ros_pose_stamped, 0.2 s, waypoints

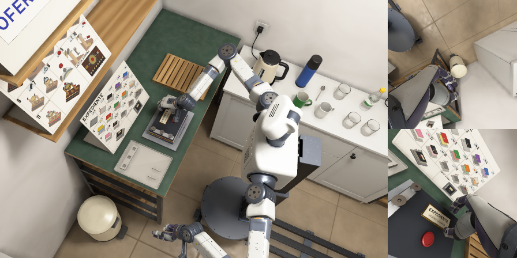R 553 -267 111, 1 -17 -99, 98 -21 5, 44, tips 15 17 125, 24 76 125, 6 76 125, -10 40 66, -21 39 60. L 463 403 160, 95 -3 -31, 31 1 95, 10, tips 15 -34 124, 24 -59 125, 7 -60 125, -10 -40 66, -21 -39 59. Camera 398 645 1703, -1 -46 -89, -98 -17 10
right_pose: {position: {x: 0.5529, y: -0.2668, z: 0.1110}, orientation: {x: 0.775, y: 0.626, z: -0.047, w: 0.068}}
right_gripper: {position: 0.0444}
right_thumb: {thumb_x: 0.0152, thumb_y: 0.0168, thumb_z: 0.1247}
right_index: {index_x: 0.0241, index_y: 0.0763, index_z: 0.1254}
right_middle: {middle_x: 0.0062, middle_y: 0.0760, middle_z: 0.1250}
right_ring: {ring_x: -0.0097, ring_y: 0.0403, ring_z: 0.0661}
right_little: {little_x: -0.0212, little_y: 0.0389, little_z: 0.0597}
left_pose: {position: {x: 0.4627, y: 0.4028, z: 0.1596}, orientation: {x: 0.574, y: 0.570, z: 0.406, w: 0.426}}
left_gripper: {position: 0.0099}
left_thumb: {thumb_x: 0.0152, thumb_y: -0.0344, thumb_z: 0.1244}
left_index: {index_x: 0.0235, index_y: -0.0591, index_z: 0.1251}
left_middle: {middle_x: 0.0066, middle_y: -0.0596, middle_z: 0.1251}
left_ring: {ring_x: -0.0100, ring_y: -0.0403, ring_z: 0.0656}
left_little: {little_x: -0.0212, little_y: -0.0389, little_z: 0.0593}

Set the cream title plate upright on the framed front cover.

right_pose: {position: {x: 0.5472, y: -0.2725, z: 0.1079}, orientation: {x: 0.776, y: 0.627, z: -0.039, w: 0.058}}
right_gripper: {position: 0.0445}
right_thumb: {thumb_x: 0.0153, thumb_y: 0.0169, thumb_z: 0.1247}
right_index: {index_x: 0.0241, index_y: 0.0763, index_z: 0.1255}
right_middle: {middle_x: 0.0062, middle_y: 0.0761, middle_z: 0.1250}
right_ring: {ring_x: -0.0098, ring_y: 0.0404, ring_z: 0.0662}
right_little: {little_x: -0.0207, little_y: 0.0393, little_z: 0.0599}
left_pose: {position: {x: 0.4625, y: 0.4028, z: 0.1596}, orientation: {x: 0.574, y: 0.570, z: 0.406, w: 0.426}}
left_gripper: {position: 0.0098}
left_index: {index_x: 0.0235, index_y: -0.0589, index_z: 0.1251}
left_middle: {middle_x: 0.0065, middle_y: -0.0604, middle_z: 0.1252}
left_ring: {ring_x: -0.0101, ring_y: -0.0402, ring_z: 0.0654}
left_little: {little_x: -0.0209, little_y: -0.0389, little_z: 0.0594}
